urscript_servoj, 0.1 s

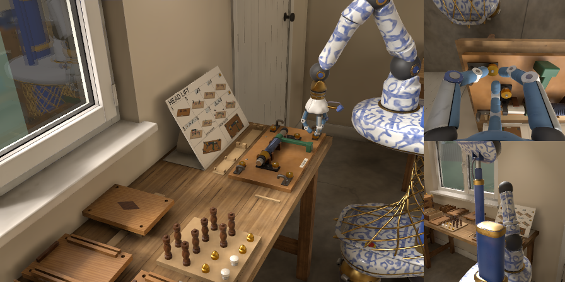R joints -51 27 -16 129 17 26 -39, 341 208 57, 0 0 -100, 49 87 0, 22, tips 0 -21 145, 15 8 145, -15 12 144. Torso joints 519. Base. Camera -66 1803 893, 43 -77 -47, -88 -46 -5
servoj([-0.8907, 0.4648, -0.2848, 2.2572, 0.2946, 0.4487, -0.6883])
rq_move(215)
set_thumb([0.000, -0.021, 0.145])
set_index([0.015, 0.008, 0.145])
set_middle([-0.015, 0.012, 0.144])
set_torso([0.519])
set_base([0.000, 0.000, 0.0000])

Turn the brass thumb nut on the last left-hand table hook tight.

servoj([-0.9559, 0.4123, -0.3321, 2.1621, 0.2336, 0.5965, -0.6014])
rq_move(206)
set_thumb([0.000, -0.022, 0.146])
set_index([0.020, 0.011, 0.146])
set_middle([-0.018, 0.012, 0.146])
set_base([0.000, 0.000, 0.0001])
